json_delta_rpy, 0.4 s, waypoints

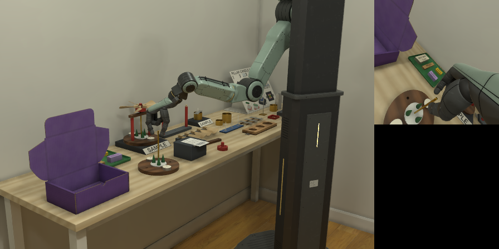R 68 663 169, 3 4 -100, 69 72 5, 13, tips 20 34 148, 21 79 150, 8 52 89, -13 49 80. Base. Camera -1748 1265 735, 89 -36 -27, -38 -93 0

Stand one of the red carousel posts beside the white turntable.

{"arm": {"position": {"x": 21.3, "y": -8.8, "z": 46.6}, "rotation": {"roll": -0.1, "pitch": -0.5, "yaw": -0.4}, "thumb": {"thumb_x": 0.1, "thumb_y": 0.5, "thumb_z": 0.0}, "index": {"index_x": 0.1, "index_y": -0.7, "index_z": 0.0}, "middle": {"middle_x": -0.1, "middle_y": 0.2, "middle_z": -0.2}, "ring": {"ring_x": 0.2, "ring_y": 0.1, "ring_z": -0.3}}, "base": {"forward": -0.1, "left": 0.0, "turn_left": 0.0}}
